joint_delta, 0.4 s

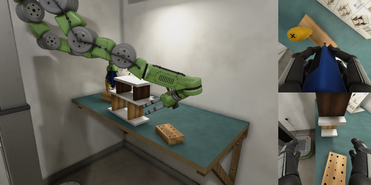R joints 47 30 28 15 94 -141 14, 461 -384 171, 8 80 -60, 100 -10 0, 126, tips 18 -79 144, 18 79 144, -18 79 144, -18 -79 144. L joints 3 26 37 29 143 114 -87, 621 220 174, -3 -1 -100, 68 -74 -1, 15, tips 21 14 144, 18 -17 146, -18 -18 145, -18 18 145. Torso joints 826. Base. Camera -224 -945 503, 67 68 -28, 71 -70 0

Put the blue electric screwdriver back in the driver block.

R500499501500500500500500i500500500m500500500r500501501 L501524434495535430534485t498467479i499547466m499548466r499453467 B500500500
